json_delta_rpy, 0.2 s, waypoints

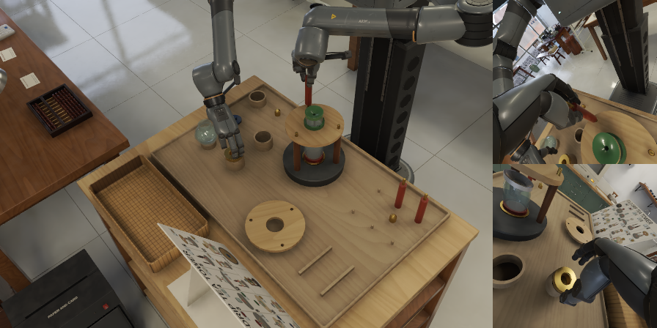R 615 39 100, 1 2 -100, 25 97 2, 71, tips 17 3 124, 28 91 125, 6 90 125, -13 40 67. L 397 138 294, -1 -3 -100, 50 87 -3, 10, tips 17 -36 123, 25 -64 124, 6 -60 124, -14 -43 56. Base. Camera 1092 943 1173, -33 -57 -75, -81 58 -9

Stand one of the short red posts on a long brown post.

{"right": {"position": {"x": -0.1, "y": 0.0, "z": 0.1}, "grip": 0.75, "thumb": {"thumb_x": 0.2, "thumb_y": 0.1, "thumb_z": 0.0}, "index": {"index_x": -0.2, "index_y": 0.1, "index_z": 0.0}, "middle": {"middle_x": 0.0, "middle_y": 0.2, "middle_z": 0.0}, "ring": {"ring_x": -0.1, "ring_y": 0.3, "ring_z": -0.8}}, "left": {"position": {"x": -0.6, "y": 0.7, "z": -6.1}, "grip": 0.00, "thumb": {"thumb_x": 3.5, "thumb_y": -23.2, "thumb_z": -9.1}, "index": {"index_x": -1.0, "index_y": 13.8, "index_z": -4.9}, "middle": {"middle_x": 0.0, "middle_y": 11.0, "middle_z": -5.0}, "ring": {"ring_x": 0.1, "ring_y": -0.1, "ring_z": 0.0}}, "base": {"forward": 0.1, "left": 0.0, "turn_left": 0.0}}
